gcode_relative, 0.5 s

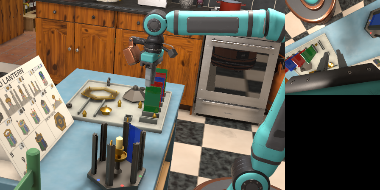R 471 -150 225, 0 1 -100, 56 83 1, 27. Camera 789 1118 731, -21 -89 -39, -98 19 8

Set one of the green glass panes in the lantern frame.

G91 G1 X-40.0 Y-105.4 Z-22.3 A0.5 B0.3 C10.0 S26.5
